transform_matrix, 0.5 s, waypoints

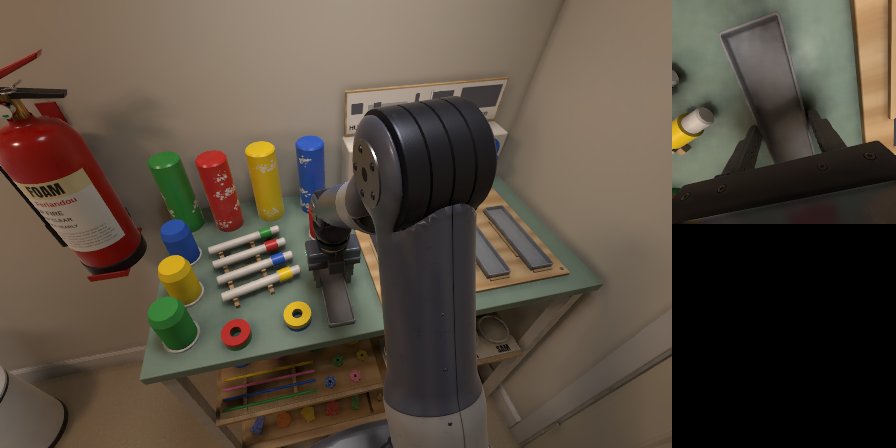R 468 48 18, 0 0 -100, -1 -100 0, 61. Base. Head -12 44. Camera 21 136 637, 70 -15 -70, -21 -98 0
matrix: 1.000 -0.007 0.004 0.468 -0.007 -1.000 0.002 0.048 0.004 -0.002 -1.000 0.018; gripper: 0.061
base: 0.000 0.000 0.000
head: -0.210 0.768

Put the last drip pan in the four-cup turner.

matrix: 1.000 0.000 0.000 0.468 0.000 -1.000 -0.001 0.048 0.000 0.001 -1.000 0.024; gripper: 0.053
base: 0.000 0.000 0.001
head: -0.204 0.765
